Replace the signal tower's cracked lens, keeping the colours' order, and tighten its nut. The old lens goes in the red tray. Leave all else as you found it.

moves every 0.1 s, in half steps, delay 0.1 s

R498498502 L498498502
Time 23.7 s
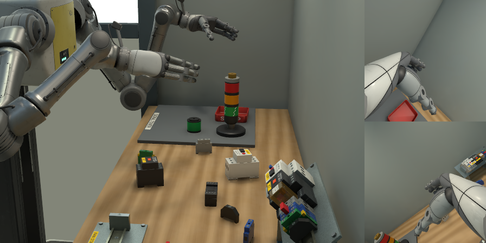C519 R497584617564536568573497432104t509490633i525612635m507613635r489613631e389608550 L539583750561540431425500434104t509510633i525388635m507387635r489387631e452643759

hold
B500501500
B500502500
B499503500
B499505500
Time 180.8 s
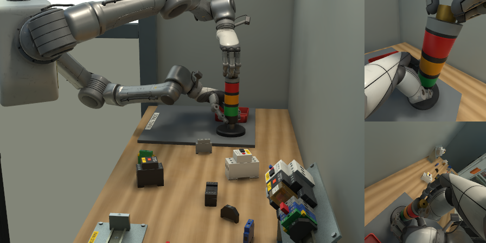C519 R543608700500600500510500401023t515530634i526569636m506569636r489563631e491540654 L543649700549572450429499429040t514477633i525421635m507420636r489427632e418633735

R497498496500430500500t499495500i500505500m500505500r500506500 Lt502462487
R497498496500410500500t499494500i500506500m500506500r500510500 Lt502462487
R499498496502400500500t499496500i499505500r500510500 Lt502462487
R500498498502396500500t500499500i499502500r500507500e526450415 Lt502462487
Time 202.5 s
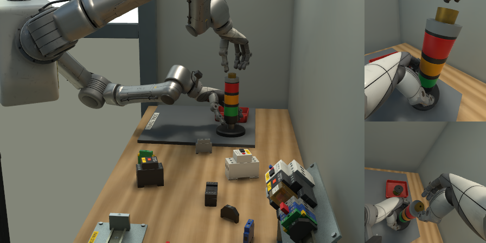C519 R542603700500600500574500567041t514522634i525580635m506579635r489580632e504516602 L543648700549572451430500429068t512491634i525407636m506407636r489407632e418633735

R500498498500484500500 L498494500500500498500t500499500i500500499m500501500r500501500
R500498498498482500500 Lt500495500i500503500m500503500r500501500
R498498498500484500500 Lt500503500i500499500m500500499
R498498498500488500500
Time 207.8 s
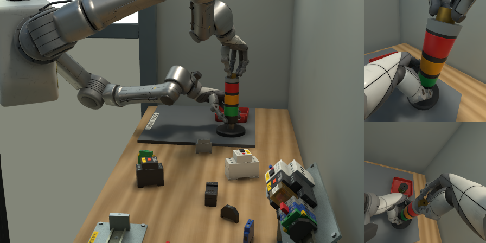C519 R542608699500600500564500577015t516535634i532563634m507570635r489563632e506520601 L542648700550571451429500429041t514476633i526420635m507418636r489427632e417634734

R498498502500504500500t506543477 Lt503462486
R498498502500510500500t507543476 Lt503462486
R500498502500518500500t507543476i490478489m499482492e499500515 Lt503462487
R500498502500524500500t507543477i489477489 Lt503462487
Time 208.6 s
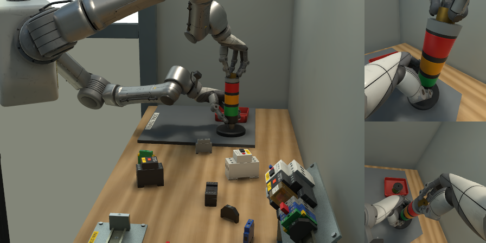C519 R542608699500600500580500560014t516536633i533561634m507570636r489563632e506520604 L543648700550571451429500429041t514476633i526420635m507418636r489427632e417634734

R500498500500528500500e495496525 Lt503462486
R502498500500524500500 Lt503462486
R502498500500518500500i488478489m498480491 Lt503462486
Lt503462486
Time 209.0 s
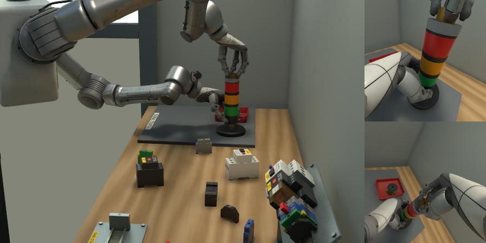C519 R542608700500600500590500544014t516536633i533560633m507571636r489563632e505519607 L543648700550571450429500429041t514476633i526420635m507418636r489427632e417634735

Rt509542477i491481490m499478490 L496510501502498502500t503462487
Ri494482491m501477490 Lt503462487
Lt503462487
Rt504522491i499491496m501487495 L496510503t501480495i498514497m500509498
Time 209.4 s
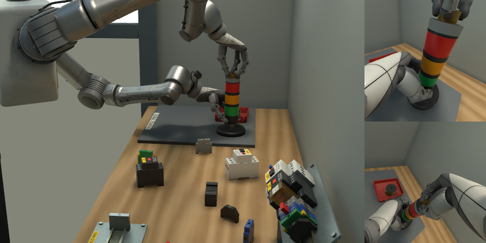C519 R542608700500600500591500541012t517538633i525560633m505572636r489563632e505519608 L543648699550571451429500429041t514476633i526420635m507418636r489427632e418633734

R503500493t499492502i507505502m498502500 L497510507t500499500i499500500m500499500
R503498495t498492502i506507503m498503501r501497499 L497506507t500501500i500499500r500499500
Rt499492502m499503501r501498499 L497500505m500498500
R499500496i501504501m499503501r501499499 L496494503i500499500m500497500r500498500
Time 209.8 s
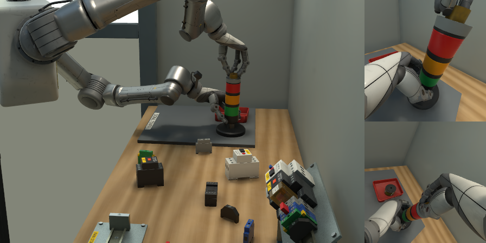C519 R542608700500600500592500540006t517541632i526557632m505571635r488565633e505519608 L543649699549572451430500429044t514479634i526419636m507419636r489427632e418634734

Rt499495501i501503500m499504500r500500499 Lt500499499i500499500r500498500
Rt498490501i501506500m499508500r500504499 L498496500t500502499i500495500m500495500r500495500
Rt497483502i500512502m501511500r500507499 Lt499507500i499493500m500493500r500489500
R499494496t496479502i499515502m502510500r500514499 Lt498510500i499491500m500491500r500486500
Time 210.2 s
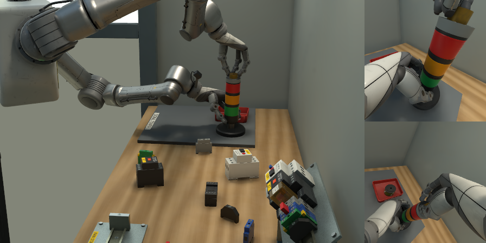C519 R542608700500600500592500540013t517539632i527562633m504574636r489566632e505519608 L542648700549572451430500429048t513481633i526418636m507416636r489425632e418634734

R500480498i499512501m502504500r500511500 Li499492500m500493500r500487500
R496474501t500497500i498506500m501500500 Li500496500
R496476499t501504500m501497500 Li500499500m500500499
R498482498i499500500 Lt500500501
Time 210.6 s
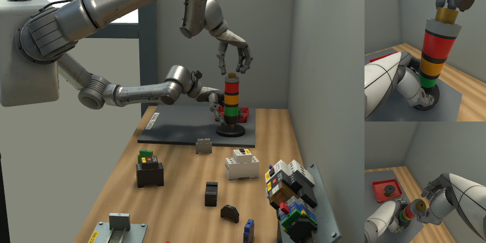C519 R543605700500600500592500540048t513517634i526579635m506584636r489580631e504517607 L543648700549572451430500429069t512491633i525407636m507406636r489408632e418634734

Rm500497500
R498498500
Rt500501500
hold
hold
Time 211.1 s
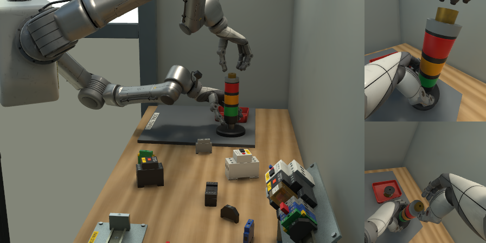C519 R543603700500600500592500540041t514522634i525579635m506580636r489580631e504516607 L543648700549572451430500429068t512491634i525407636m507407635r489407632e418634734

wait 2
R498498498500494500500 L498496500t500498500i500502500m500502501r500502500
R498498498500488500500 L498494500t500497500
R498498500500484500500 Lt501483499i499510500m500505500
R498498500500482500500e503504495 Lt500499500i500501500m500501500
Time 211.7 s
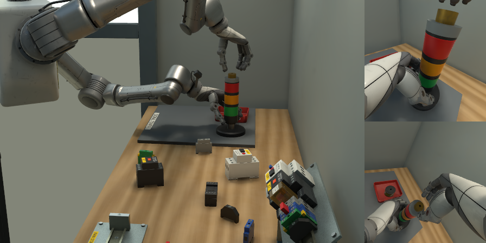C519 R543603699500600500590500544041t514522634i525579635m506580636r489580631e504517606 L542648700549572451430500429065t512490634i525409636m507409636r489408632e418633734

R498498498500484500500
R498498498500490500500
hold
hold
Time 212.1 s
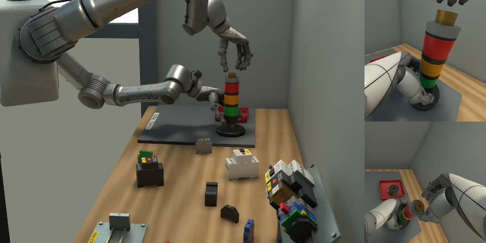C519 R543603699500600499585501553041t514522634i525579635m506580636r489580631e504517604 L543648700549572451430500429061t512487634i525410636m507410636r489409632e418633734

R498508500 Lt500500499i500502500m500502500r500501499
R498518500 L500500500t501497500i500505500m500505500r500505499
R498522500 Lt501496500m500505500r500505500
R498520500 Lt501495500i500505500m500506500r500505500
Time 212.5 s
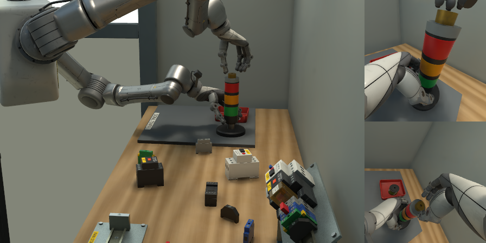C519 R543605700500600499584501554041t514522634i525579635m506580636r489580631e505518604 L543648700549572451430500429059t512488634i525412636m507412636r489411631e418633734

R498510500 Lt501496500i500505500m500506500r500505500
Lt501496500i500506500m500506500r500505500
R496498499 Lt501496500i500506500m500506500r500505500
Lt501496500i500506500m500501499r500505500
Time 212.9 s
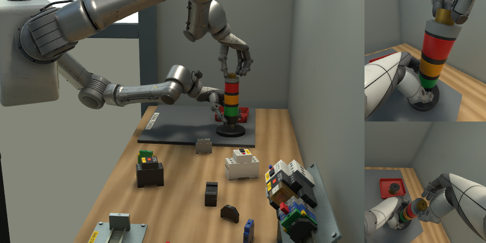C519 R543608700500600499584501554041t514522634i525579635m506580636r489580631e506520605 L543648700549572451430500429047t513482634i525419636m507419636r489418631e418633734

Lt500499500i500502500m500502499r500505500
Lt501484497i499509498m499506498r500505500
Lt503468492i498517495m499511497
Lt504459486i498524493m499515496
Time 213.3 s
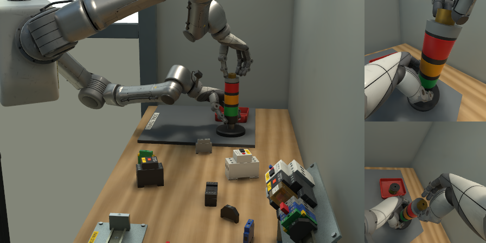C519 R543608700500600500584501554041t514522634i525579635m506580636r489580631e506520605 L543648700549572451430500429044t514480634i525422636m507419636r489424631e418633734

L496500499t504460486
L498504500t504459485i497525492m500517495r500503500
L498506500t504460486
L498510500t504460486
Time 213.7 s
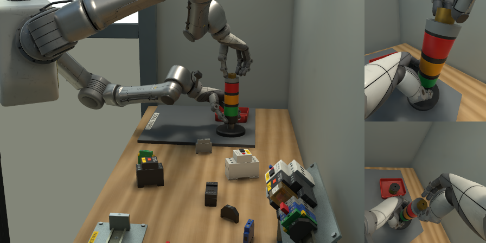C519 R543608700500600500584501554041t514522634i525579635m506580636r489580631e506520604 L543648700550572451430500429041t514477634i526422635m506419636r489427631e418633734

Lt504460486
L498510500t504460486
Lt504460486
Lt503460486
Rt500502500i500499500m500498500r500499500 Lt503460486
R500500500t501505500i500496500m500494500r500495500 Lt503460486
R498502500t501505500i500496500 Lt503460486
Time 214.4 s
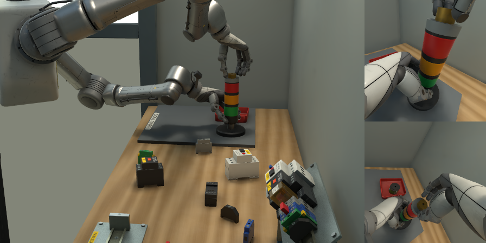C519 R543608700500600500584501554039t514523634i525578635m506578636r489579631e506520605 L543648699550572451430500429041t514477634i526422635m506419636r489429631e418633734

Rt501505500i500496500m500494500r500495500 Lt503460486
Rt501505500i500496500m500494500r500495500 Lt503460486
Rt501504500i500496500m500494500r500495500 Lt503460486
Rt501504500i500496500m500494500r500495500 Lt503460486
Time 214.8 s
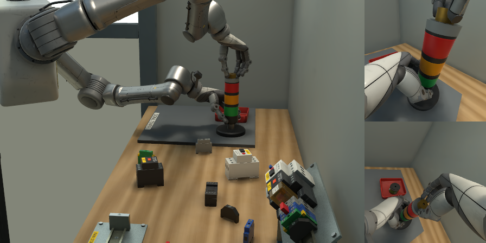C519 R543608700500600500584501554025t515530634i525573635m506570636r489572631e506521605 L543648699550572451430500429041t514477634i526422635m506419636r489429631e418633734

R500500500t500500499i500496500m500499499r500495500 Lt503460486
Rt500499500i500496500r500495500 Lt503460486
Ri500498500m500500499r500495500 Lt503460486
Rt502519495i499492497m500493498 Lt503460486
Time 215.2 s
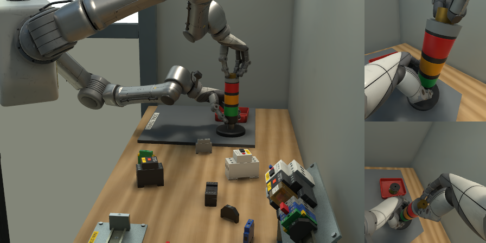C519 R543608700500600500584501554024t515529634i525569636m506569635r489566631e506521605 L543648699550572451430500429041t514477634i526422635m506420636r489429631e418633734

R498500498500502500500t504533488i498484494m500489496 Lt503460486
Rt503530489 Lt503460486
Rt503533487i497483494m499489496 Lt503460486
Rt504536484i496480492m499487495 Lt503460486
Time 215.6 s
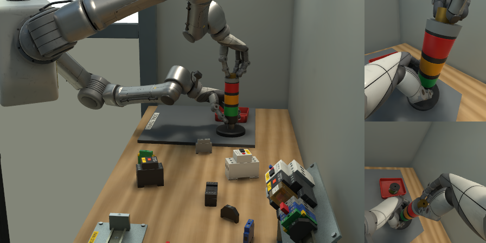C519 R543608699500600500585501553019t516532634i526568635m507568635r489563631e506521605 L543648699550572451430500429041t514477634i526422635m506419636r489429631e418633734

Rt505540481i496478491m499486494 Lt503460486i497526492
Rt505544477i497475489m500484493 Lt502460486
Rt505543478 Lt502460486
R500498500500504500500t505543478 Lt502460486
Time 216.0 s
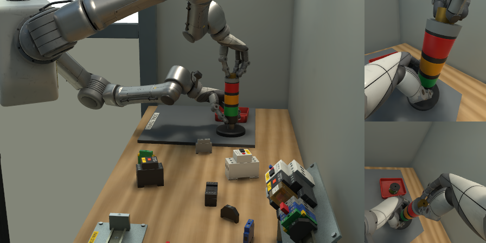C519 R542608699500600500585501553018t516534634i527567635m506568635r489563631e506521605 L543648700550572451430500429040t514477634i526422636m506419636r489429631e418633734

R500498502500508500500t505542478i494477490 Lt502461486
R498498502500514500500t505543478e497498517 Lt502461486
R498498502500520500500t505543478 Lt502461486
R498498502500524500500t505543478 Lt502461486
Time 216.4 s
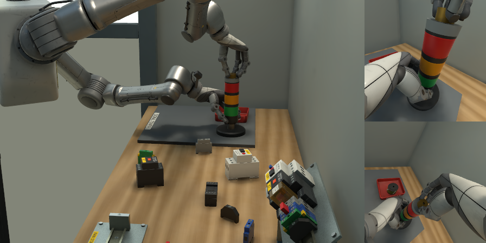C519 R543608699500600500588500548017t516534634i529566635m507568635r489563631e506520606 L543648700550572451430500429040t514477634i526422636m506419636r489429631e418633734

R498498502500526500500t505543478 Lt502461486m500517495
R500498502500528500500t505543478 Lt502461486
R500498502500528498500t505543478 Lt502461486
R500498500500526498500t506543478m499483492e494496530 Lt502461486
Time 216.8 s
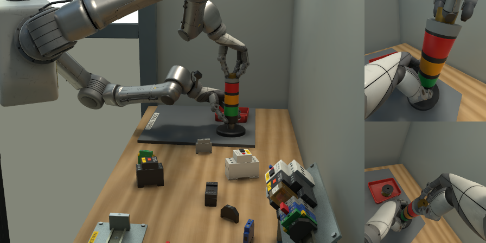C519 R542608700499600500595501532017t516534634i529566634m507568635r489563631e505520610 L543648700550572451429500429040t514477634i526422636m507419636r489429631e418633734

R500498498500524500500t506543478 Lt502461486
R502498498500520500500t506542478m500482491 Lt502461486
Rt505542478m500481491 Lt502461486
Rt506542478 Lt502461486
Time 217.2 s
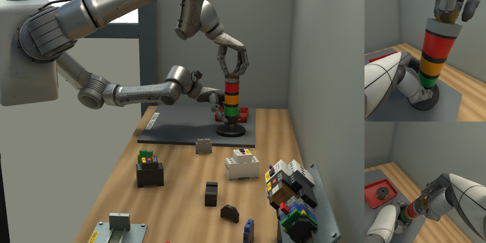C519 R542608700500600500599500515016t516534633i529564634m507569635r489563631e504519614 L543648700550572451429500429040t514477634i526422636m507419636r489429631e418633734

Rt506542478 Lt502461486
Rt506542478 Lt502461486
R501498496500504500500t506542478 Lt502461486
R501498496500508500500t506542478 Lt502461486
R502498498500512500500t506541478i493479490 Lt502461486
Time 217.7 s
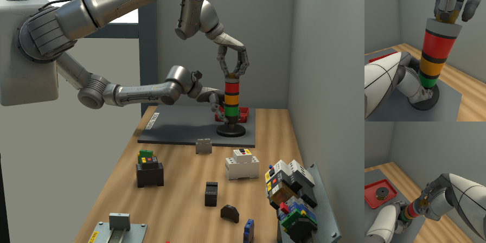C519 R542608700500600500599500514016t516535633i529564634m506569636r489563631e504519615 L543648700549572451429500429040t514477634i526422636m507419636r489429631e418633734

R502498498500516500500t506541479m499480491 L496510501500498500500t502461486
R501498496500518500500t506541479 Lt502461486
R501498496500518500500t506541478 Lt502461486
R501498496498516500500t506541478 Lt502461486
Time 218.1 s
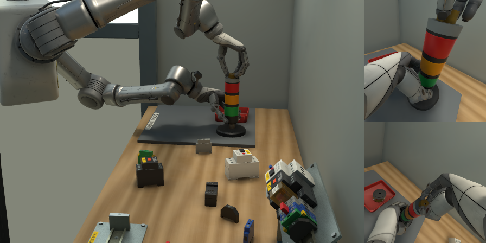C519 R542608700500600500600500504016t516534633i527565634m505570636r489563631e503519617 L543648699550571450429500429040t514477634i526422636m507419636r489429631e418633734

Rt506541478m500479490 Lt502461486
R501498494500506500500t506541479 Lt502461486
Rt506541479 Lt502461486
R501498494t506541479 Lt502461486
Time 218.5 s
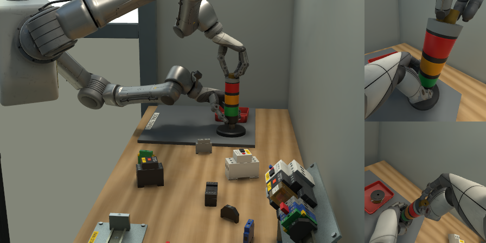C519 R542608700500600500600500499016t516535633i527565634m505570636r489563631e503519619 L543648699550571450429500429040t514477634i527422636m507419636r489429631e418633734

R500498498500500500500t505541479 Lt502461486
Rt505541479 Lt502461486
R499498496t505541479 Lt502461486
Rt505541479 Lt502461486
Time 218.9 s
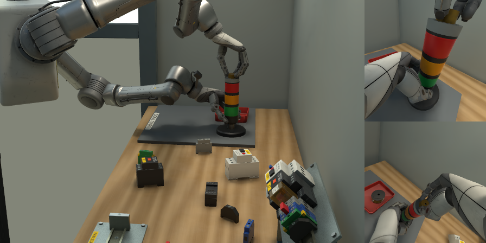C519 R542608701500600500600500500016t516535633i526564634m505570636r489563631e503520619 L543648699550571450429500429040t514477634i526422636m507419636r489429631e418633734

Rt504536483i496482492m501481491 Lt502461486
R501498494t501516495i498493497m501492497 Lt502461486
R502498491t500499500i500501500m500499500 Lt502461486
Rm499500500r500501500 Lt502461486
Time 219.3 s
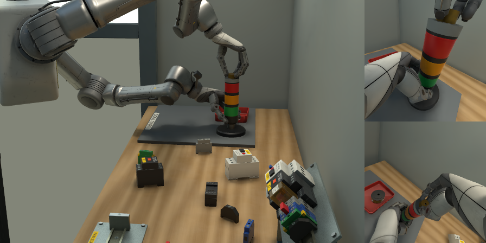C519 R542608700500600500600500500018t516534634i526565634m505571636r489563631e503520619 L543648699550571450429500429041t514477634i526422636m507419636r489429631e417633734

R501498494500500500500i500500499m499501500r500502500 Lt502461486
Rt500501500i500500499r500502500 Lt502461486
R500500498500498500500t500500499i500501500m500503500r500503500 Lt502461486
Rt499495500i499505501m501506500r500507500 Lt502461486
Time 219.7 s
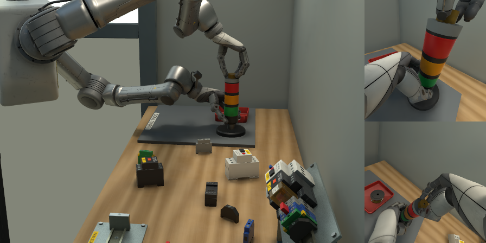C519 R542608700500600500600500500022t515531634i527568634m504571636r489565631e503520618 L543648699550571451429500429041t514477634i526422636m507419636r489429631e417633734

R500498498500496500500t499493500i499509501m501506500r500511500 Lt502461486i496527491
R500498498500490500500i498509501m501503500 Lt502461486
R498500500500482500500t500498500i499504500m501500499 Lt502461486
R498500500500486500500i499500500 Lt502461486
